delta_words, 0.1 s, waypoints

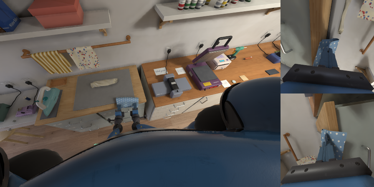R -51 842 334, -9 31 95, 3 95 -31, 3. L -196 841 319, -10 31 95, -3 -95 31, 4. Base. Camera 1718, 0 88 48, 100 0 0

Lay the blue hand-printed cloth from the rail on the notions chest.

R up 1 tipnear 1 open 10 L away 1 tipnear 1 open 10 B500499500
